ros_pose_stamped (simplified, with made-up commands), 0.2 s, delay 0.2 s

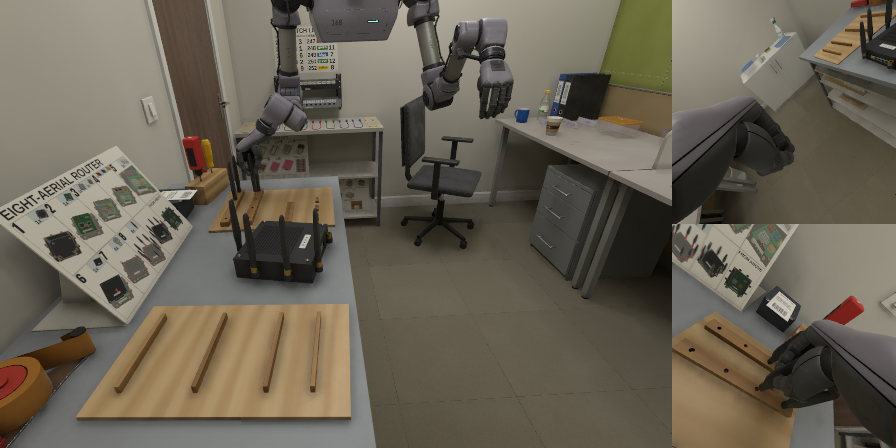R 262 -389 985, 0 0 -100, -10 -100 0, 5, tips 15 37 123, 21 56 125, 5 56 125, -11 40 60, -27 38 55. L 468 281 1167, 1 0 -100, -97 25 -1, 0, tips 14 -39 124, 21 -48 125, 5 -49 125, -11 -51 122, -29 -52 109. Base. Camera 1394 -258 1366, -88 11 -47, 14 99 -3
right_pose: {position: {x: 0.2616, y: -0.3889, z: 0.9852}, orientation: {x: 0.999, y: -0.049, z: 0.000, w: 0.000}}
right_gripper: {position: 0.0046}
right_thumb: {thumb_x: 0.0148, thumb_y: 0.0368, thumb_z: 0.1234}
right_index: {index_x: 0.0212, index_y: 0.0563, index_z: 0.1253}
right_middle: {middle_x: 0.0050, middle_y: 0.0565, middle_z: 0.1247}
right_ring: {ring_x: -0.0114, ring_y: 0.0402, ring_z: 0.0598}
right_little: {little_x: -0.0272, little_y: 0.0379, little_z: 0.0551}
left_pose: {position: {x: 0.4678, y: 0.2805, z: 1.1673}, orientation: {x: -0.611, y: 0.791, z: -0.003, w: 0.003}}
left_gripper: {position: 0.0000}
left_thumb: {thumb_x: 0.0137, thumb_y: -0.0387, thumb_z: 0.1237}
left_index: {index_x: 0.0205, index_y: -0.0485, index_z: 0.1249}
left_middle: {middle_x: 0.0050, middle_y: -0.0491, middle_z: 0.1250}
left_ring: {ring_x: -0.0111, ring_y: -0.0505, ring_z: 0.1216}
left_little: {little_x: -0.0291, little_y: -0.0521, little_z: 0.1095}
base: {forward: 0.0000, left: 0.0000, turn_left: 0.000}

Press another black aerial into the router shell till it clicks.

right_pose: {position: {x: 0.2624, y: -0.3894, z: 0.9882}, orientation: {x: 0.999, y: -0.049, z: -0.001, w: 0.001}}
right_gripper: {position: 0.0000}
right_thumb: {thumb_x: 0.0197, thumb_y: 0.0685, thumb_z: 0.1075}
right_index: {index_x: 0.0202, index_y: 0.0380, index_z: 0.1169}
right_middle: {middle_x: 0.0050, middle_y: 0.0413, middle_z: 0.1167}
right_ring: {ring_x: -0.0115, ring_y: 0.0412, ring_z: 0.0568}
right_little: {little_x: -0.0272, little_y: 0.0389, little_z: 0.0531}
left_pose: {position: {x: 0.4679, y: 0.2804, z: 1.1674}, orientation: {x: -0.611, y: 0.791, z: -0.003, w: 0.003}}
left_thumb: {thumb_x: 0.0146, thumb_y: -0.0415, thumb_z: 0.1227}
left_index: {index_x: 0.0205, index_y: -0.0512, index_z: 0.1248}
left_middle: {middle_x: 0.0050, middle_y: -0.0485, middle_z: 0.1244}
left_ring: {ring_x: -0.0116, ring_y: -0.0512, ring_z: 0.1216}
left_little: {little_x: -0.0291, little_y: -0.0519, little_z: 0.1095}
base: {forward: 0.0001, left: 0.0000, turn_left: 0.000}
